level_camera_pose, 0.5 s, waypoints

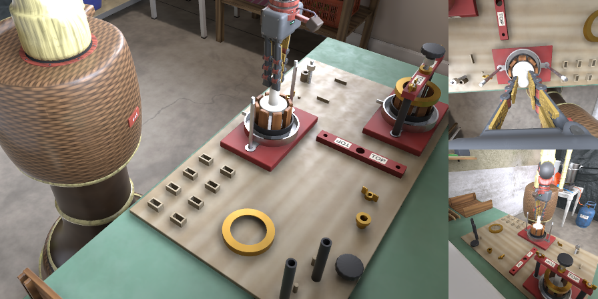R 125 574 859, 0 100 0, -62 0 -79, 23. Camera 1530, 0 69 73, 100 0 0
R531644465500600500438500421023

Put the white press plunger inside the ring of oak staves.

R531655465500600500439500421014
